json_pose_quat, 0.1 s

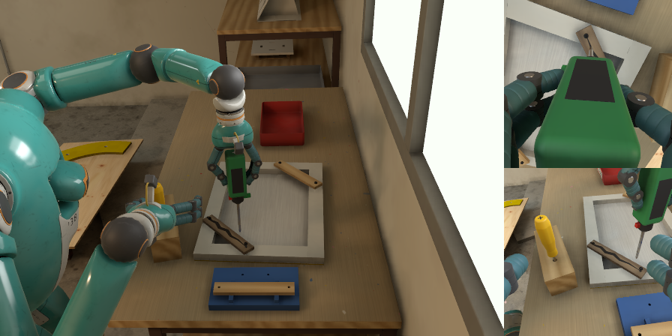R 374 -181 261, 31 88 -37, 94 -34 -1, 100, tips 0 -59 145, 12 58 146, -12 58 147. L 532 -66 225, 2 0 -100, -100 2 -2, 35, tips 0 27 144, 12 -25 146, -12 -25 146. Base. Camera 393 -1069 870, 15 84 -52, 98 -20 -5
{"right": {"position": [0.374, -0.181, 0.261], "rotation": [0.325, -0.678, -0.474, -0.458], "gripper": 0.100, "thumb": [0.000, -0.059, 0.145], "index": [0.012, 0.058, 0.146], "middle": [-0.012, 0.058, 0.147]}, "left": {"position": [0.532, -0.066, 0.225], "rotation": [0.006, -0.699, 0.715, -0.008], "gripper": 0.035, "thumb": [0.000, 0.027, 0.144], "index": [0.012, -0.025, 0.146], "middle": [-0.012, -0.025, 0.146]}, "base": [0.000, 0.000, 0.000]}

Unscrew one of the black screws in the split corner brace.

{"right": {"position": [0.374, -0.181, 0.260], "rotation": [0.325, -0.679, -0.473, -0.458], "middle": [-0.012, 0.058, 0.146]}, "left": {"position": [0.507, -0.016, 0.225], "rotation": [0.004, -0.699, 0.715, -0.006], "gripper": 0.020, "thumb": [0.000, -0.008, 0.128], "index": [0.012, 0.001, 0.136], "middle": [-0.012, 0.002, 0.136]}}
